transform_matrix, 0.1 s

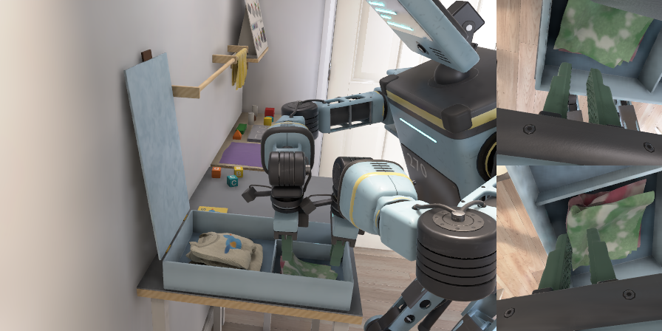R 458 88 109, -9 -9 -99, -26 -96 11, 18. L 357 115 109, 3 -12 -99, -26 -96 11, 18. Base. Camera 663 890 648, -13 -92 -38, -99 12 4
right matrix: 0.961 -0.262 -0.094 0.458 -0.270 -0.959 -0.087 0.088 -0.067 0.109 -0.992 0.109; gripper: 0.018
left matrix: 0.966 -0.258 0.030 0.357 -0.253 -0.959 -0.125 0.115 0.061 0.113 -0.992 0.109; gripper: 0.018
base: 0.000 0.000 0.000

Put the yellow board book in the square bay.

right matrix: 0.961 -0.262 -0.093 0.460 -0.269 -0.959 -0.083 0.086 -0.068 0.104 -0.992 0.112
left matrix: 0.965 -0.259 0.036 0.357 -0.253 -0.960 -0.121 0.116 0.065 0.108 -0.992 0.112
